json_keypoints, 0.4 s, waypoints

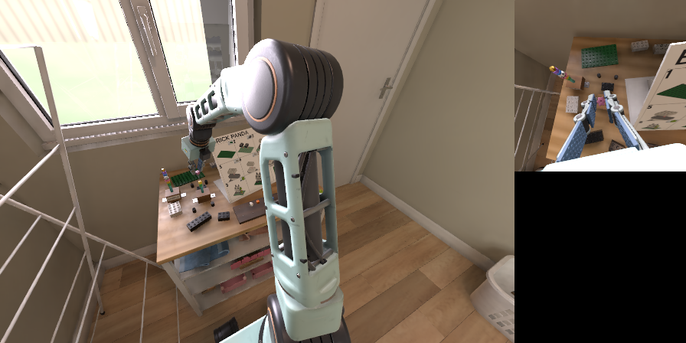R 625 89 178, 43 17 -88, 35 -94 0, 20. Base. Camera -1 99 597, 72 -33 -60, -42 -91 0
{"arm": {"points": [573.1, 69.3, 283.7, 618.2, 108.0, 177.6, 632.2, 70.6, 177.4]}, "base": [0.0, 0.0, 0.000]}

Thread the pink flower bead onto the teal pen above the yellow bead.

{"arm": {"points": [573.0, 68.8, 246.6, 619.0, 106.3, 140.7, 632.0, 72.2, 140.6]}, "base": [-0.5, -0.1, 0.000]}
